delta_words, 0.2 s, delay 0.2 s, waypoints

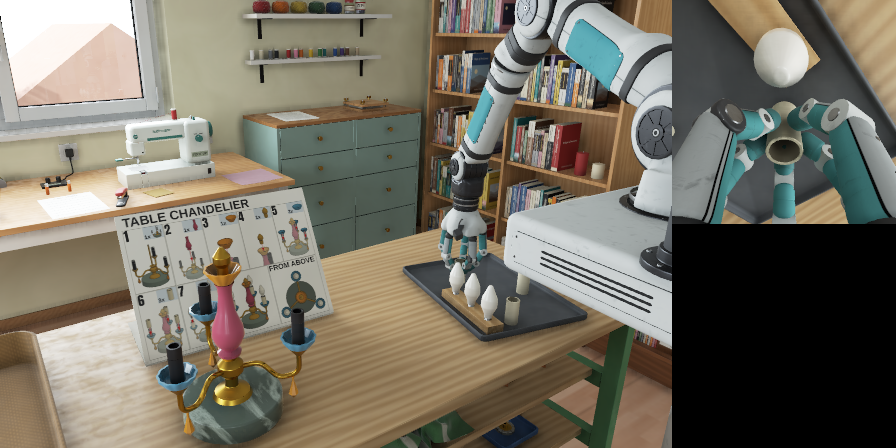R 302 560 1240, -1 100 0, -27 0 96, 22, tips 0 -18 146, 18 -6 146, 11 16 146, -11 16 146, -18 -6 146. Base. Camera 628, 0 34 94, 100 1 0

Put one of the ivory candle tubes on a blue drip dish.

R left 12 up 85 near 18 tipaway 0 close 14t500515492i481507488m489483488r512481486l519508488 B500500500
